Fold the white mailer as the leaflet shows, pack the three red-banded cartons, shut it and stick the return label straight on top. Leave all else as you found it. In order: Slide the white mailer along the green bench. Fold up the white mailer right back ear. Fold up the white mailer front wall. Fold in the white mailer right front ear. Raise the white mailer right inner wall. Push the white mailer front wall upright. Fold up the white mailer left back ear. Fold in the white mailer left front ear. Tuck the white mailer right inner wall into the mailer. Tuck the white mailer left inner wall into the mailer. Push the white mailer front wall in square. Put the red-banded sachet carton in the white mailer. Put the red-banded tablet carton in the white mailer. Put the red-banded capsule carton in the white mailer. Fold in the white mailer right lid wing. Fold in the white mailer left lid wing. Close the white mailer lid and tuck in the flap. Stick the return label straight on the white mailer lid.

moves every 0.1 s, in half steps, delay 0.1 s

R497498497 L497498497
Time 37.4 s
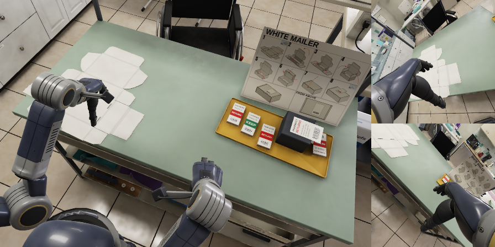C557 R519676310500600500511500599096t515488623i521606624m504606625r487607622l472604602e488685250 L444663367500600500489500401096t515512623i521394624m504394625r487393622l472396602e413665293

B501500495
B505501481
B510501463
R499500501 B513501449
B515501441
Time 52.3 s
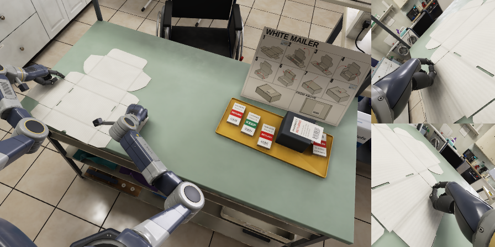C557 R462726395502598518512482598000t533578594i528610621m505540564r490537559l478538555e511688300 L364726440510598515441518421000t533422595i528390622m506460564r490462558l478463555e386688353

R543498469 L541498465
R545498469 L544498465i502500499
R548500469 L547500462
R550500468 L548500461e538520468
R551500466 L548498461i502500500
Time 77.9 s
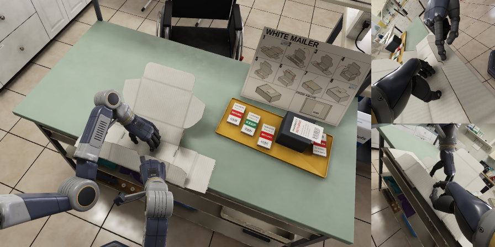C557 R479717332488598517485481597000t533578595i529615619m505540564r490537559l478538555e486721240 L473721366501600500407501536052t514486624i521419626m505420625r488419622l472417609e432693309

Ri498501499 Lt502499500
Ri498500500
Ri498502500
Ri498501500 Li500501500
Ri498500500
R503506500496502499500i498499500
Ri498498501
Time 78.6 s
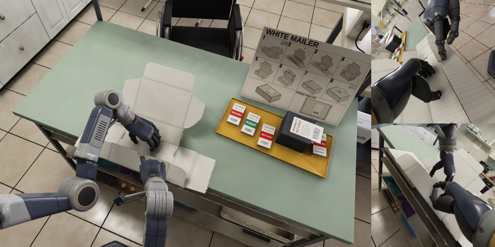C557 R479717332488598518485481597000t533578595i529614620m505540564r490537559l478538555e486721240 L473721366501600500407501536052t514487624i521419625m504420625r488419622l472417609e432693309

R503508500 Lm501499500
R499502484i498497501 Lt502499501
R490492448 Li500502500
R496486419i498496501 Lt503499501
R515492410i499497501
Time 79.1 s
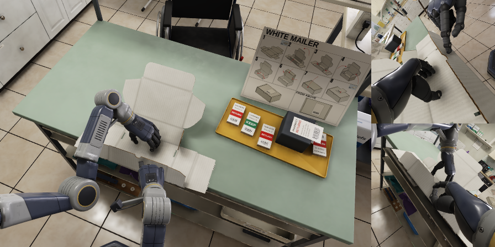C557 R478715325489598517486482597000t533578595i528611621m505540564r490537559l478538555e484721236 L473721366500600501407500536052t515487624i521419625m505419625r488419622l472417609e432693309

R533498414499500499500 Lm499500500
R548494421501502496500i501500500 Lt503498500
R555486425503502492500
R558482428503504489500i501501500
R548486444503504492500
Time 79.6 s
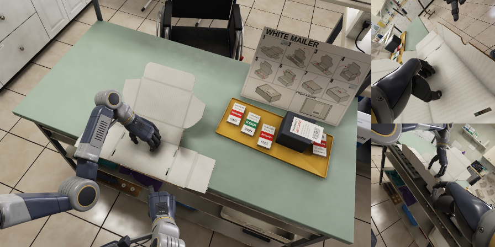C557 R491711303494598520487480597000t533578595i528609621m505540564r490537559l478538555e471718221 L473721366500600501407500536053t515487624i521419625m504419625r488419622l472417609e432693309

R526494472501500496500 Lm500501500
hold
hold
R497500500499500499500
Lm501500501
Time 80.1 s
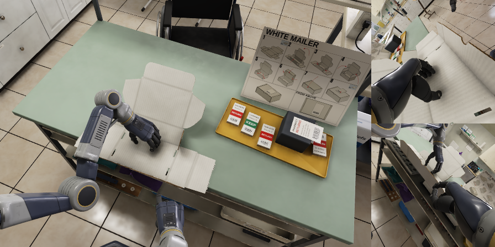C557 R496710298497598521488479597000t533578595i528610621m505540564r490537559l478538555e466718221 L473721366500600501407500536052t515487624i521419625m504420625r488419622l472417609e432693309

hold
R518504501494502500500
R558512504484504499500 Lt503498500
R573526514482504499500
R548546528487504499500
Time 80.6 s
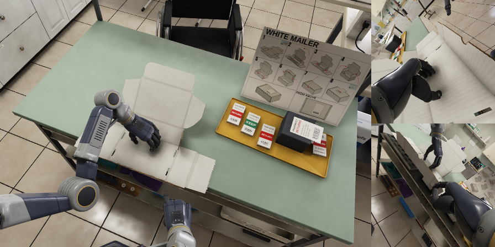C557 R504712299499599514489486598000t533578595i528610621m505540564r490537559l478538555e472720227 L473721366501600501407501536052t515487624i521420625m504420625r488419622l472417609e432693309

R522552540493502499500
R517534548496498499500 Lt503497501i499501501
R522512551499490499500
R525498548501476499500
R525492545503466500500
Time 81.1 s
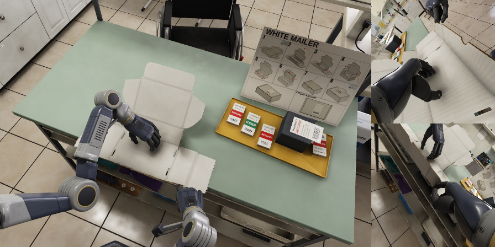C557 R512721310499600508485492598000t533578595i528609622m505540564r490537559l478538555e481721235 L473721366501600501407501536051t515487625i521420626m505420626r488419622l472417609e432693309

R524490544501464501500 Lm499500500
R515490544500464500500 Li500500499
R508492545501464499500i500502499 Lm499500499
R505494545501464499500 Lt503497499m500499499
R500494545500464500500 Li500499500
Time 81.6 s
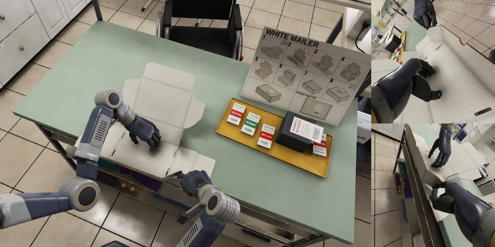C557 R517719323496600508452491587000t533578595i529609622m505540564r490537559l478538555e496718251 L473721366500600501407500536051t515487625i521421625m504420625r488419622l472417609e432693309

R493494544500464500500
R487494541500464500500i500502499e539476537
R484496538500464500500
R483498534500464500500
R477500531501464501500
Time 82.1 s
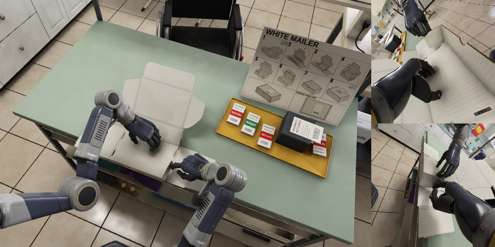C557 R514718334493600505424492565000t533578595i529609621m505540564r490537559l478538555e507712263 L473721366501600501407500536052t515487624i521420625m504419625r488419622l472417609e432693309

R474502528501464501500 Lt503497501i500499501
R472502525500464500500
R469504520501464499500
R462508510501468499500i500502500e513486516
R455512494500474500500e516498493 Lt503498500
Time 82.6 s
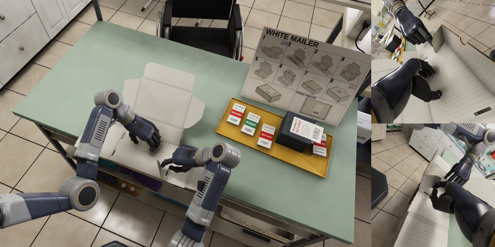C557 R507718341492600503407491535000t533578595i529610621m505540564r490537559l478538555e511706272 L473721366501600501407501536051t515486624i521420626m504419625r488419622l472417609e432693309

R460512486500484500500e510504484 Li500498500
R479506490e504504490
R508498503i501502499
R548486517500506500500
R568484514500514500500i501500500
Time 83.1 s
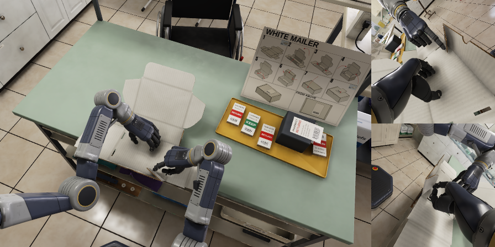C557 R503720340492600502404491526000t533578595i529612621m505540564r490537559l478538555e514705270 L473721366501600501407501536051t515486624i521420625m504419625r488419622l472417609e432693309

R558488493500524500500i500498501 Lt503499501
R541494476500532500500
R527498468500534500500i500498500
R520502463500534500500
R519502462501534501500
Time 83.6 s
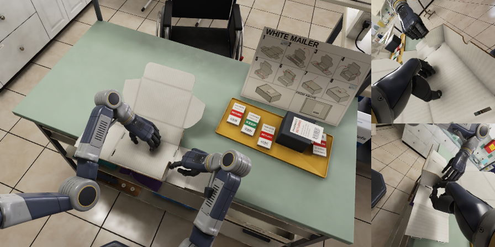C557 R516718336492600505414491550000t533578595i529610621m505540564r490537559l478538555e516706266 L473721366500600501407500536051t515486625i521420625m504419625r488419622l472417609e432693309

R517502460504532504500 Lt503499500
R517504458513526510500
R519504456518522516500 Lt503500500
R519506456521518518500
R519506459523514517500 Li500497500
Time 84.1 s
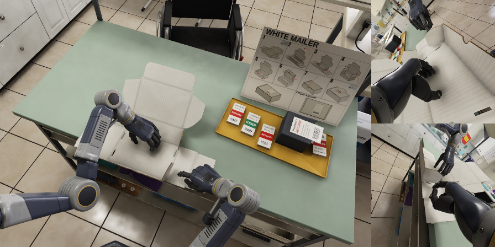C557 R521718325485597518431477569000t533578595i529610621m505540564r490537559l478538555e508715254 L473721366501600501407500536052t515486625i521420625m504419625r488419622l472417609e432693309

R517506460524514518500
R516506462524514518500
R514508463524514518500
R514506463524514518500
R514506463523514520500 Lt504500500i501497500
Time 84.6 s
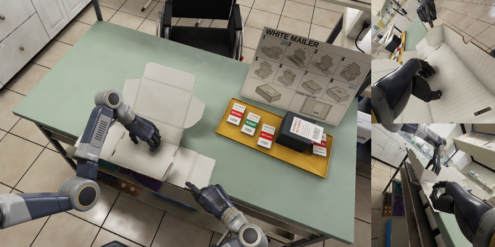C557 R526720315473586543448449569000t533578595i529610621m505540564r490537559l478538555e497719244 L473721366500600501407500536052t515486624i521420625m504419625r488419622l472417609e432693309

R513506465523514520500
R511506466524516518500
R509504475520512514500
R503502486508506509500
hold
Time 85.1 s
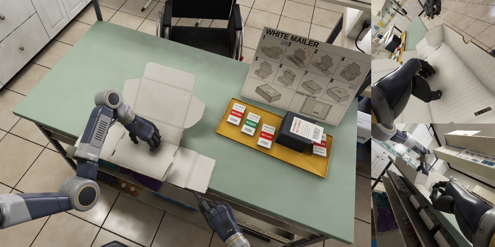C557 R529721307467571563466429562000t533578595i529610621m505540564r490537559l478538555e489721240 L473721366500600501407500536052t515487624i521420625m504419625r488419622l472417609e432693309

Li500497501
R499500501 Lt503500501
Rt500499501i499500500
Rt499487514i498499501m500499510r500499503 Li500496500
Rt494459529i495498502m500508537r500497521l502495510
Rt489432529i494497503m499536556r498523555l500503537
Rt487433515i494496502m497558546r497557558l496535552
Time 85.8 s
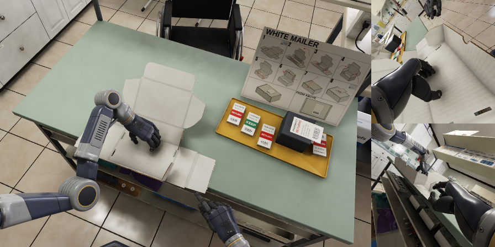C557 R529721307466571562467429562000t531563610i527609622m507538579r490535566l479536557e488721240 L473721366500600501407500536052t515486625i521419625m504419625r488419622l472417609e432693309

Rt487448499i497497501m497550522r498570535l488566535
Rt492473495m501533504r499548507l494561509
Rm501516500r500520498l501532494
Rr500506498l502511495 Lt503501500
Rt500503501i500497501m501498500r500500499l501500500
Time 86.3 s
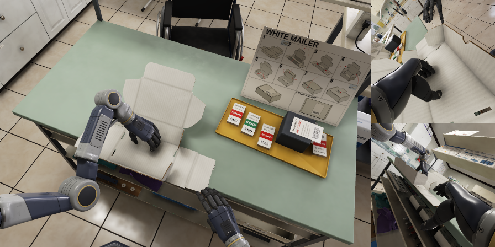C557 R529721307466571562467429562096t515489623i521605624m503603625r487605622l471600605e488721240 L473721366500600501407500536052t515486625i521419625m504419625r488419622l472417609e432693309

R504506501510498504500t500515501i500485501m500488500r500491500l501492504 Li499497501
R511516503523498511500t500516501i500484501m500488500r500488500l501490505
R516522504530498516500t500512500i500487500m500488500r500488500l501490504
R517524506531498517500m500495500r500489500l500496501 Li500497500
R517524509530496516500t500504500i500497500m500495500r500495500l500496501
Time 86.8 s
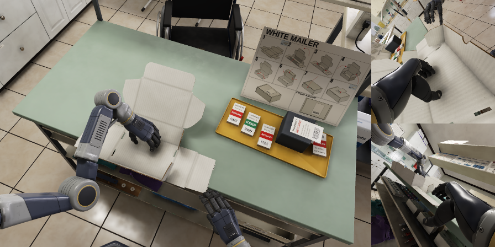C557 R531723308460558571472419551072t515504624i521589625m504592625r487594622l473592608e490721240 L473721366501600500407501536052t515487624i521420626m504419625r488419622l472417609e432693309

R514524509530496516500t500504500m500499500r500495500 Lt503500500
R506548511524502513500t500509500i500496500m500499500
R493582516518510510500t500501500i500499500r500498500
R473574524510512507500m500497500
R455540534503508503500
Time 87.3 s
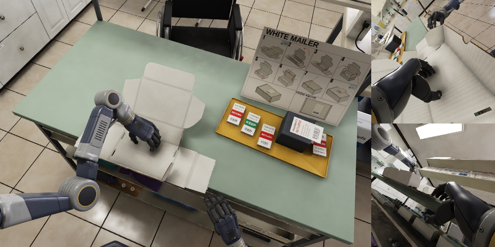C557 R534735312455533583484405528060t515512624i521584625m504589625r488586622l473588609e496720243 L473721366501600500407501536052t515487624i521420625m504419625r488419622l472417609e432693309

R452496531500500500500t500498500
R466460522499492499500
R480430517496488496500
R489410517492484494500 Lt503500501
R490408521484482493500
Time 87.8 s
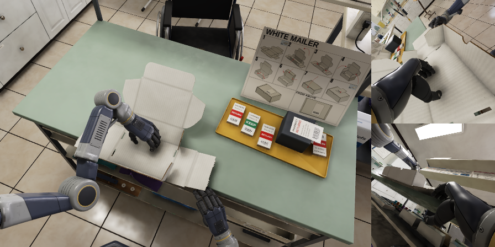C557 R524732319454532582484405528062t515508624i521585625m504585625r488586622l473588609e490721242 L473721366501600500407501536052t515487624i521420625m504419625r488419622l472417609e432693309

R489416525476480493500 Li501497500
R484428530472478494500
R480438531472480494500
R460444537476488496500
R435446545484500496500i500502500
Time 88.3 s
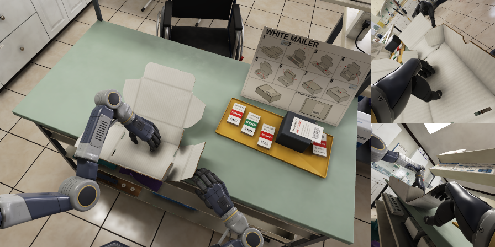C557 R520711325442552563471415544062t515508624i521584625m504585625r488586622l473588609e496719246 L473721366500600501407500536052t515487624i521419625m504419625r488419622l472417609e432693309

R419458546493506496500i500503500
R416472543 Lt502500501i500497501
R419482541500500500500
R422488538500496500500 Lt502500500
R443492525
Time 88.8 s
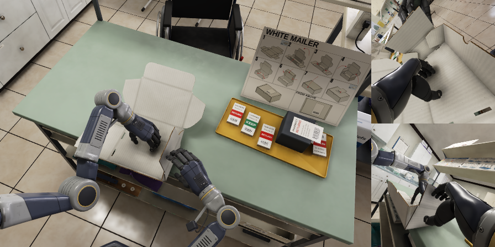C557 R500701337444559558469420551062t515508624i521585625m504585625r488586622l473588609e491720244 L473721366500600501407500536052t515486625i521419626m504419625r488419622l472417609e433693309

R476498510i500502501
Lt502500500
Li500498500
hold
hold
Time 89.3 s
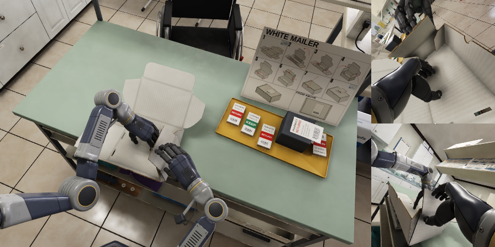C557 R493700340443558558468419550063t515508624i521587626m504585625r488586622l473588609e490720244 L473721366501600500407501536052t515487624i521420626m504419625r488419622l472417609e432693309

R520500480493508496500i501500499
R548498455484518490500i501499499 Li500498500
R558494439482524487500
R553492437480526486500
R531488441479524487500i500499500
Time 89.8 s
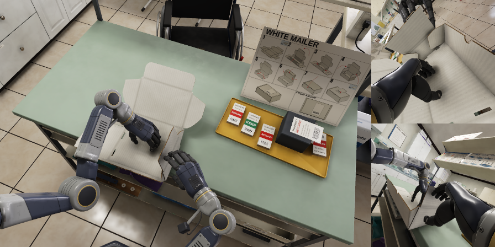C557 R502700332454566559470426560063t515508624i521586625m504585625r488586622l473588609e488721241 L473721366501600501407500536052t515487624i521419625m504419625r488419622l472417609e432693309

R506482446477524489500
R489476452476524487500 Lt502500501
R480474457475522486500
R473472470475520486500
R469466486473518487500
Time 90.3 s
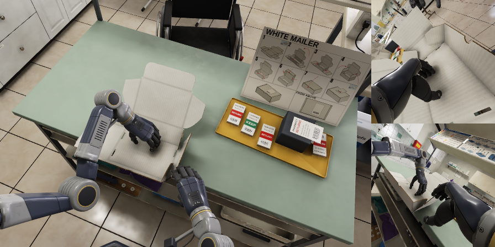C557 R505695317476583550479445581062t515508624i521585625m504585625r488586622l473588609e483721238 L473721366500600501407500536052t515486625i521419625m504419625r488419622l472417609e432693309

R466462500472516489500e563492544 Lt502501500
R463460514472516489500e586480570
R463458522472516489500
R462456524472516489500
R473468518482512493500e563450587
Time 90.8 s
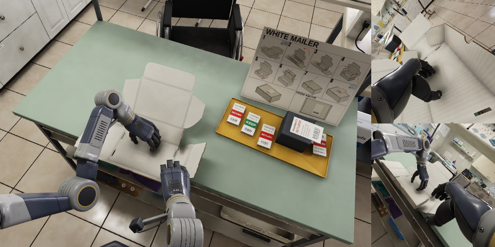C557 R497686317494595529488470595062t515508624i521585625m504585625r488586622l473588609e501717254 L473721366500600501407500536052t515487624i521420625m504419625r488419622l472417609e432693309

R487486507
Li500499500
R499498499500500500500
hold
R499500501 L496516496
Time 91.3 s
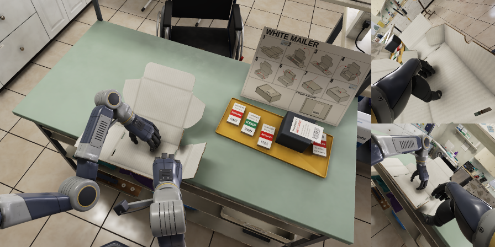C557 R494682318498598521493479597062t515508624i521585625m504585625r488586622l473588609e509710265 L473721366500600501407500536052t515487624i521420625m504419625r488419622l472417609e432693309

L496488496
Rt500499500i500502500m500501500r500501500l500501500 L494446497
R486504511490504501500t500490500i500510500m500510500r500510500l500508497e532480507 L484416510499494496500t499500500
R470512527476508501500t500482500i500514501m500518500r500516500l500514494e571450523 L463418522499486493500i500501500
R464518538467512501500t500482499i500517499m500518500r500518500e582430537 L440444537497480489500
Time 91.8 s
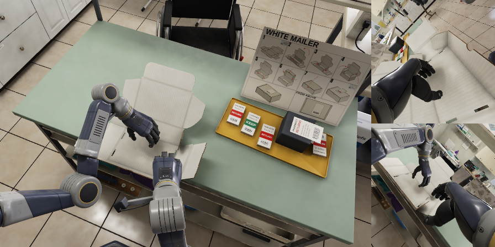C557 R493682320498598518494482598068t515505624i521589625m504588625r487589622l473591609e512709266 L472711367501600500406501534053t516487625i521419625m504419625r488419622l472417609e434690312

R463522539466514503500l499509496e566424544 L425470549497474486500
R463522539467516501500e544428550 L416480555497472483500
R463520539467516501500e522434554 L415482553497472483500
R463520539467514504500e505442554 L416488555497472486500
R463522539467514504500e494450551 L421494556497474489500
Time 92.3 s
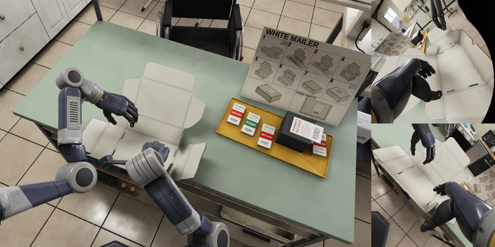C557 R483688330497599486507514599096t515488623i521606624m504606625r487607622l472604603e527689279 L452702380515599499402515511053t515487625i521419625m504419625r488419622l472417609e429688320

R464530538469514503500e490454547 L425508558499480493500
R464540538472512503500e491458537 L430524561500486497500
R474554531482508501500e497472520 L432532562500486500500
R486568520492504500500e513484499 L435532559500488500500
R493570510499502501500e513504487 L455522539501492501500
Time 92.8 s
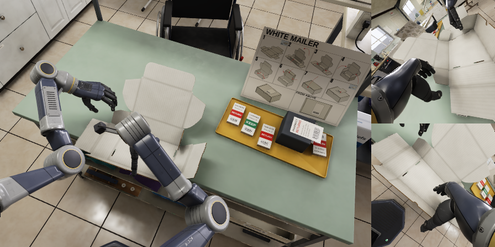C557 R474698339492591460518541589096t515487623i521606624m504606625r487607622l472603603e525677290 L432705397521598501403521492053t515487625i521419625m504419625r488419622l472417609e418685330

R497566506e503520486 L483508514
R499552501
R500534500 L501498496
R499518499
hold
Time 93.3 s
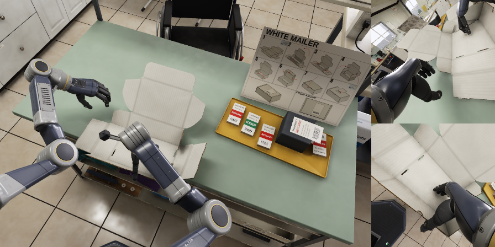C557 R473714341491591459518542589096t515487623i521606624m504606625r487607622l472603603e527680287 L426708402520598502403521489053t515487625i521419625m504419625r488419622l472417609e414684334

R500500497
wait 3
R500500497
R501502496 L503498497
Rm500501500
R501500496 L501498496
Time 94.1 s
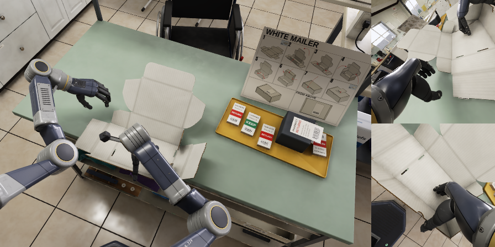C557 R473715341491591459518542589096t515487623i521606624m504606625r487607622l472603603e527681286 L426709402520598502403521489053t515487625i521419625m504419625r488419622l472417609e414684334

Rm499501500
hold
R500502497
R500506497
R503508497499496499500
R507510496497484500500m499501500
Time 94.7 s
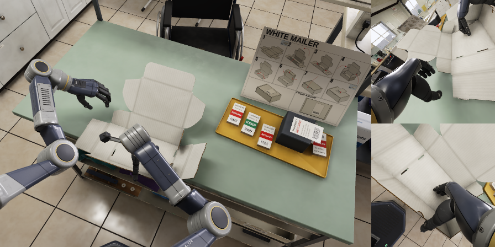C557 R473715341492591460518541589096t515487623i521606624m504606625r487607622l472603603e527681286 L426708402520598502403521489053t515487625i521419625m504419625r488419622l472417609e414684333

R511510494497472500500
R514510494497468500500m499503500
R514510494496466501500
R516512496496466501500m498505500
R514512497496466499500
